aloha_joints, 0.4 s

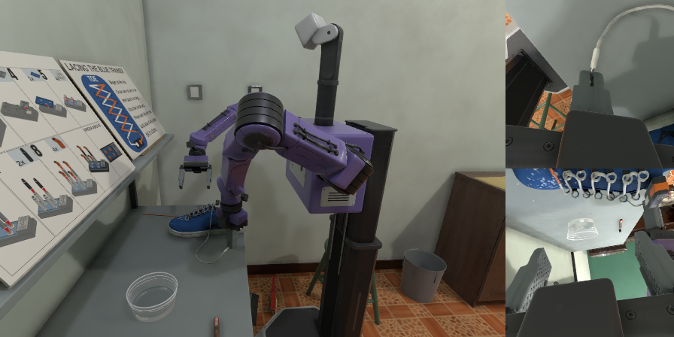R joints 127 51 38 107 -2 -47 107, 494 -120 178, 3 76 -64, -100 3 0, 94. L joints 124 23 41 126 -64 -53 146, 357 95 54, -1 -1 -100, 74 -68 0, 2. Torso joints 738. Base. Camera 379 862 567, -11 -94 -31, -99 10 2
[2.168, 0.394, 0.721, 2.202, -1.117, -0.928, 2.549, 0.02, 2.214, 0.884, 0.657, 1.864, -0.040, -0.825, 1.871, 1.00, 0.738, 0.000, 0.000, 0.000]

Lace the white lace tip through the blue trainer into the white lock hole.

[2.110, 0.104, 0.693, 2.017, -1.036, -0.700, 2.953, 0.00, 2.214, 0.886, 0.657, 1.865, -0.040, -0.825, 1.870, 1.00, 0.739, 0.000, 0.000, 0.000]
